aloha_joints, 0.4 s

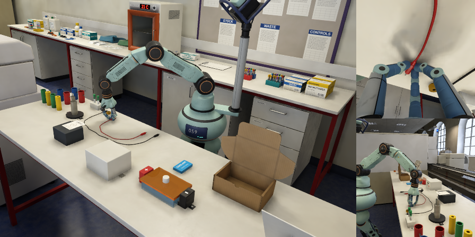R joints 61 49 78 -4 56 54, 236 -525 915, -17 3 -98, -40 -92 4, 5, tips 0 -21 145, 4 1 146, -6 1 147. Torso joints 306. Base. Camera 1723 380 1697, -87 -27 -41, -32 95 5
[1.071, 0.862, 1.360, -0.064, 0.981, 0.950, 0.03, 0.000, -0.021, 0.145, 0.004, 0.001, 0.146, -0.006, 0.001, 0.147, 0.306, 0.000, 0.000, 0.000]

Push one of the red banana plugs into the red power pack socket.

[1.071, 0.834, 1.366, -0.069, 1.002, 0.952, 0.12, 0.000, -0.005, 0.138, -0.018, -0.010, 0.129, 0.019, -0.011, 0.129, 0.306, 0.000, 0.000, 0.000]
